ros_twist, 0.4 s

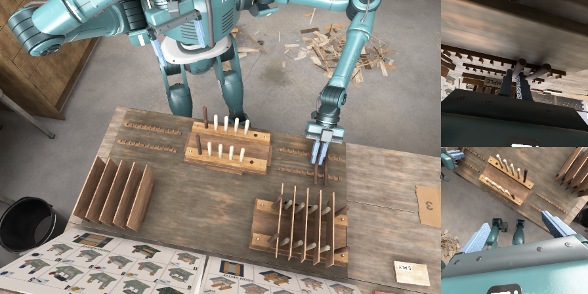R 284 -117 327, 34 8 -94, 26 -97 1, 110. L 598 219 37, 62 -34 -71, 49 87 0, 11. Base. Camera 841 -198 874, -42 14 -90, 32 95 0

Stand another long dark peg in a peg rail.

right_twist: {linear: {x: 0.000, y: 0.000, z: 0.000}, angular: {x: 0.00, y: 0.00, z: 0.00}}
right_gripper: {position: 0.110}
left_twist: {linear: {x: 0.000, y: -0.001, z: 0.023}, angular: {x: 0.00, y: 0.00, z: 0.00}}
left_gripper: {position: 0.000}
cmd_vel: {linear: {x: 0.000, y: 0.000}, angular: {z: 0.000}}
